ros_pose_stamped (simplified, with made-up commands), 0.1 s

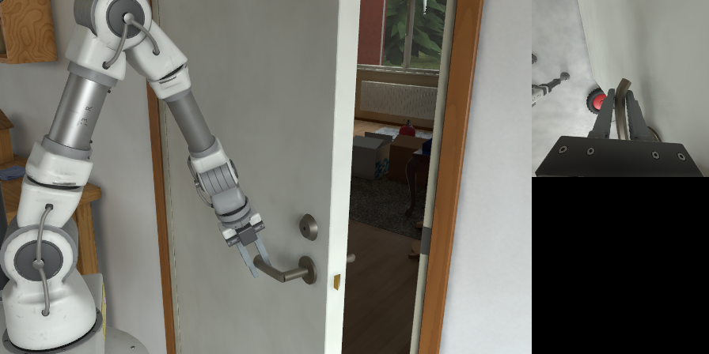R 406 151 1061, 37 14 -92, 92 4 38, 20. Camera 159 -761 1575, 26 91 -31, 96 -27 0
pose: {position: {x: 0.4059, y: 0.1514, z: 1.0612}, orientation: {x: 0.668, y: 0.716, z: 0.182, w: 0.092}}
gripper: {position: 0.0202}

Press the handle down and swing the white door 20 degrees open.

pose: {position: {x: 0.4011, y: 0.1505, z: 1.0647}, orientation: {x: 0.678, y: 0.709, z: 0.184, w: 0.066}}
gripper: {position: 0.0002}
